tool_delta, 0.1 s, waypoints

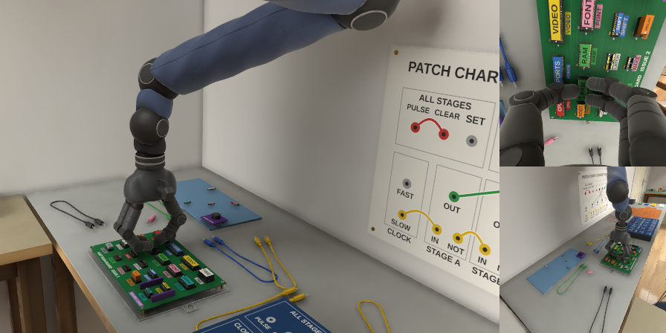R -191 475 928, 0 100 0, -82 0 -58, 8, tips 0 -16 159, 15 15 160, -15 15 161. Camera 507, 1 30 95, 100 -4 0

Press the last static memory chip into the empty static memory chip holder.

R500500508500500500492t500510494i500492496m500491495
